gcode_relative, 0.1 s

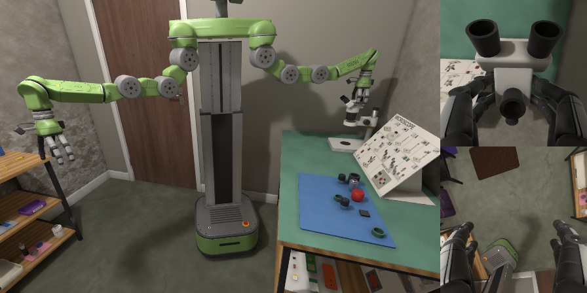R 432 -695 998, 15 2 -99, -58 -81 -10, 126, tips 18 -74 147, 18 74 147, -18 74 147, -18 -74 147. L 67 810 1050, 0 0 -100, -93 37 0, 49, tips 19 31 146, 18 -33 146, -18 -33 146, -18 32 146. Base. Camera 1193 -135 1348, -90 9 -42, 11 99 -3

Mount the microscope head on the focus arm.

T2 G91 G1 X0.5 Y0.1 Z0.0 A0.0 B0.0 C0.0 S33.8
